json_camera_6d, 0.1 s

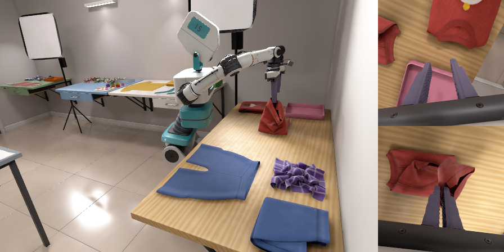R 482 -145 1311, 14 94 30, -48 33 -82, 6. L 600 -247 1595, 8 92 37, -2 -37 93, 38. Base. Camera 1369, -8 -92 -38
{"right": {"position": [0.482, -0.145, 1.311], "rotation": [0.869, 0.033, -0.493, -0.476, 0.328, -0.816], "gripper": 0.006}, "left": {"position": [0.600, -0.247, 1.595], "rotation": [-0.996, 0.083, 0.017, -0.015, -0.374, 0.927], "gripper": 0.038}, "base": [0.000, 0.000, 0.000]}

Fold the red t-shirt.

{"right": {"position": [0.469, -0.139, 1.289], "rotation": [0.869, 0.033, -0.494, -0.475, 0.340, -0.812], "gripper": 0.007}, "left": {"position": [0.601, -0.247, 1.595], "rotation": [-0.996, 0.083, 0.017, -0.015, -0.374, 0.927], "gripper": 0.038}, "base": [0.000, 0.000, 0.001]}
